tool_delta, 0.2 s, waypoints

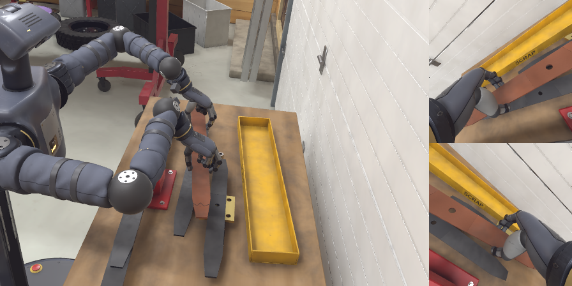R 24 753 1055, 1 100 3, 100 -1 5, 44, tips 15 16 124, 24 75 125, 6 75 125, -10 43 56, -22 42 51. L 11 754 1306, 1 100 -4, -100 1 -5, 44, tips 16 -16 124, 24 -75 125, 7 -75 125, -10 -43 56, -22 -42 51. Base. Camera 892, 5 53 85, 100 -8 0

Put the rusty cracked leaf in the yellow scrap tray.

R499547509499500502485t503534491i499483496m499484495r500500500l501499501 L501450509501501502485t502466490i498517496m499518494r500501500l500500500 B500500500
